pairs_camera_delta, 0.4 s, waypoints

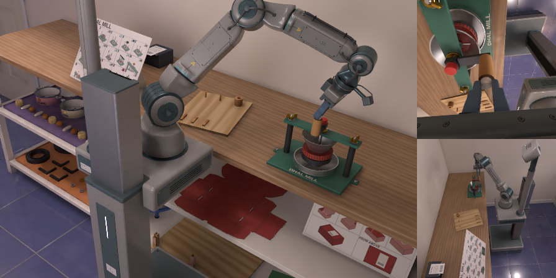R 350 -81 1428, -38 62 69, -60 40 -69, 17. Base. Camera 929, 4 -84 -53

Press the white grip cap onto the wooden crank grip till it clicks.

position x=-6 y=+5 z=+11 rotation rx=+0.3 ry=+0.3 rz=-0.3 grip=-8 | base forward=+0 left=+0 turn_left=-0.1
